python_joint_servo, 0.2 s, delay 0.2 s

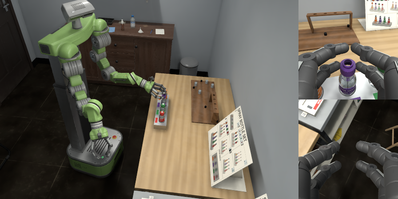R joints 44 7 65 62 38 -123 138, 487 -613 200, 36 -45 -82, -78 -63 1, 25, tips 18 -20 147, 18 20 147, -18 21 147, -18 -21 146. L joints -25 -24 57 83 -17 -57 135, 633 46 154, 96 -1 -29, -2 -100 -1, 2, tips 18 11 143, 18 -7 142, -18 -20 146, -18 20 146. Torso joints 668. Base. Camera 950 -1288 1254, -23 73 -65, 95 32 2
right.servo_j([0.763, 0.123, 1.142, 1.077, 0.666, -2.148, 2.405])
right.gripper.move(0.025)
right.move_thumb(0.018, -0.020, 0.147)
right.move_index(0.018, 0.020, 0.147)
right.move_middle(-0.018, 0.021, 0.147)
right.move_ring(-0.018, -0.021, 0.146)
left.servo_j([-0.443, -0.417, 0.989, 1.447, -0.296, -0.994, 2.348])
left.gripper.move(0.002)
left.move_thumb(0.018, 0.011, 0.143)
left.move_index(0.018, -0.007, 0.142)
left.move_middle(-0.018, -0.020, 0.146)
left.move_ring(-0.018, 0.020, 0.146)
torso.move(0.668)
base.move(0.000, 0.000, 0.000)

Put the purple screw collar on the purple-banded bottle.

right.move_ring(-0.018, -0.021, 0.147)
left.servo_j([-0.441, -0.420, 0.985, 1.448, -0.299, -0.986, 2.348])
left.gripper.move(0.001)
left.move_index(0.018, -0.006, 0.141)
left.move_middle(-0.018, -0.006, 0.141)
left.move_ring(-0.018, 0.007, 0.141)
